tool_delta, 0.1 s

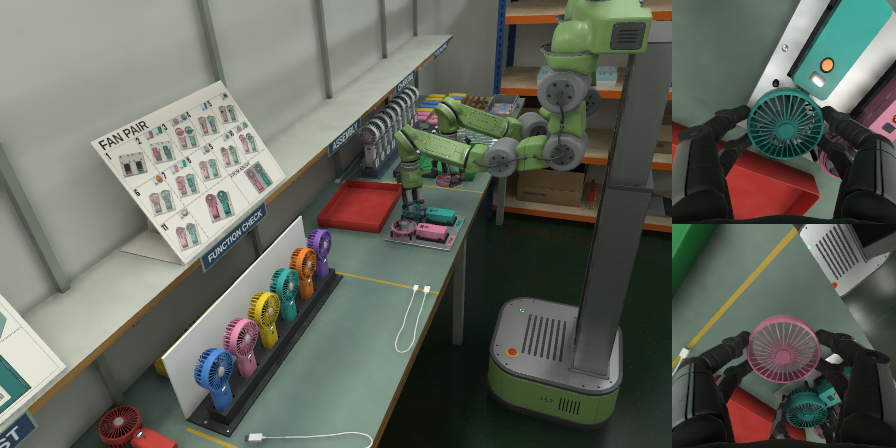R 321 820 1610, 1 100 0, 42 0 -91, 68, tips 19 -43 146, 18 42 145, -18 42 146, -18 -44 145. L 179 863 1501, 4 100 -3, 8 -3 -100, 77, tips 20 48 146, 18 -45 146, -18 -43 146, -18 47 147. Base. Camera 913, -5 51 86, 99 10 0

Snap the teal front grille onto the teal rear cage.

R501501499500500500485t499529493i502456487m502456487r502548486 L501500499500500500505t500504501i500496501m500495501r500504500 B500500500
